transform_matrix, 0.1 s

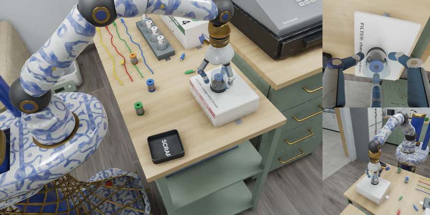R 635 -78 962, 0 -1 -100, 93 -36 0, 65, tips 0 -40 147, 35 20 147, -36 21 147. Base. Camera 283 -675 1608, 14 66 -74, 92 -37 -15
matrix: 0.363 0.932 -0.001 0.635 0.932 -0.363 -0.008 -0.078 -0.007 0.002 -1.000 0.962; gripper: 0.065; thumb: 0.000 -0.040 0.147; index: 0.035 0.020 0.147; middle: -0.036 0.021 0.147
base: 0.000 0.000 0.000

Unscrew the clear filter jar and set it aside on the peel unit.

matrix: 0.755 0.656 -0.004 0.635 0.656 -0.755 -0.006 -0.079 -0.007 0.002 -1.000 0.962; middle: -0.036 0.021 0.146
